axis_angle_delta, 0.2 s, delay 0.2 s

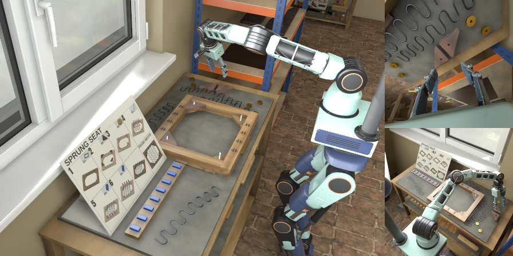R 615 -263 126, -16 -39 -91, 92 -39 0, 72. Base. Camera 128 1413 1070, 27 -75 -60, -93 -38 5

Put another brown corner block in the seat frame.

position: 0.0 0.0 0.0
base: 0.2 -4.1 0.0
